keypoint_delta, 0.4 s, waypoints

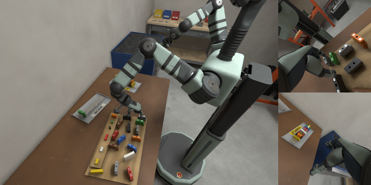R 151 440 888, 0 100 0, -82 0 58, 81, tips 13 -10 103, 18 89 104, 3 89 105, -11 90 102. L 9 629 477, 1 100 -1, -100 1 -1, 37, tips 13 -6 105, 12 -73 105, 5 -36 62, -8 -34 55. Base. Camera 718, 3 68 74, 100 -5 0

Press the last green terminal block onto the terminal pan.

R501500501499500499499500499 L531502497495500515502501488t500500500i500500500m500500500r500500500 B500500500
